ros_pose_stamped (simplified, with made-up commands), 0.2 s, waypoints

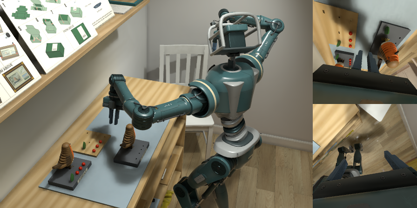R 287 -302 1187, 0 0 -100, 0 -100 0, 110. L 361 486 1011, -14 28 -95, -90 -43 0, 16. Base. Camera -721 1365 1979, 57 -63 -53, -73 -68 2
right_pose: {position: {x: 0.2870, y: -0.3016, z: 1.1874}, orientation: {x: -1.000, y: 0.000, z: 0.000, w: 0.000}}
right_gripper: {position: 0.1100}
left_pose: {position: {x: 0.3613, y: 0.4858, z: 1.0114}, orientation: {x: -0.835, y: 0.526, z: 0.136, w: 0.084}}
left_gripper: {position: 0.0159}
base: {forward: 0.0000, left: 0.0000, turn_left: 0.000}

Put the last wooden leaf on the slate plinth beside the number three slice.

right_pose: {position: {x: 0.2871, y: -0.3018, z: 1.1872}, orientation: {x: -1.000, y: 0.000, z: 0.000, w: 0.000}}
left_pose: {position: {x: 0.3936, y: 0.5358, z: 0.9968}, orientation: {x: -0.842, y: 0.530, z: 0.079, w: 0.053}}
base: {forward: 0.0000, left: 0.0001, turn_left: 0.001}
